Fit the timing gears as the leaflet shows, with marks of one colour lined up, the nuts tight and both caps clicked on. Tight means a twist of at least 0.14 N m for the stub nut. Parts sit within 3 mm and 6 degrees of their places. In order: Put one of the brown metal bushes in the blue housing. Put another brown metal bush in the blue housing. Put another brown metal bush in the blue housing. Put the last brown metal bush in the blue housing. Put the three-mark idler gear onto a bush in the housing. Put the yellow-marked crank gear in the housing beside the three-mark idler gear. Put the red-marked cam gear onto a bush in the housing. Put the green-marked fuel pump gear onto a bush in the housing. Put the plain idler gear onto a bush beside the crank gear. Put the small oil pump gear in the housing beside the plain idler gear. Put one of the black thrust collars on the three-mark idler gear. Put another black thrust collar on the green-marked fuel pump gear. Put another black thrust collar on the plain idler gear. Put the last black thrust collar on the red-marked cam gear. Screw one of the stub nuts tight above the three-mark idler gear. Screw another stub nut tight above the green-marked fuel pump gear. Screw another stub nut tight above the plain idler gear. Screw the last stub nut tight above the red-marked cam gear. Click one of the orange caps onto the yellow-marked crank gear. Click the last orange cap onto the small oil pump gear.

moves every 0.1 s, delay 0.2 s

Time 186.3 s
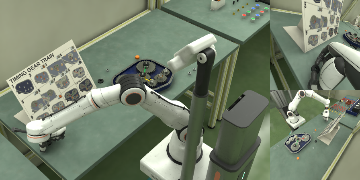C543 R395835519485599503522500598014t525542654i525590655m509563590r486560580l469559573e497732501

R501489500
R501488500t501510496
R501492500
hold
hold
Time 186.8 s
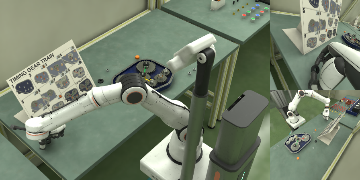C543 R395831519485599504522500598014t524542655i525589656m509564589r486561579l469559572e498731501

hold
R505490503500499500500
R510482507499497500500
R523475518499496500500
R536473528499494500500
